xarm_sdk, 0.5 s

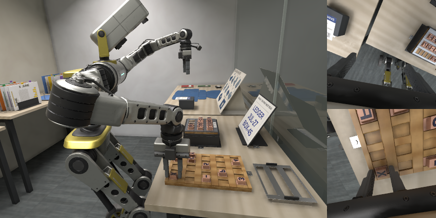R 306 -335 790, 0 0 -100, 97 -23 0, 33. L 447 276 1067, 0 0 -100, 0 -100 0, 110. Base. Camera 275 -892 1183, 2 96 -28, 100 -3 -5
right.set_servo_cartesian([306.2, -334.6, 790.5, 180.0, 0.0, 76.6])
right.set_gripper_position(253)
left.set_servo_cartesian([446.7, 275.7, 1067.2, 180.0, 0.0, 0.0])
left.set_gripper_position(850)
base.move(0.0, 0.0, 0.0)

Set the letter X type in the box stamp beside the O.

right.set_servo_cartesian([306.2, -334.5, 792.6, 179.9, 0.0, 76.7])
right.set_gripper_position(0)
left.set_servo_cartesian([446.6, 275.8, 1067.2, 180.0, 0.0, 0.0])
base.move(-0.1, 0.0, 0.0)
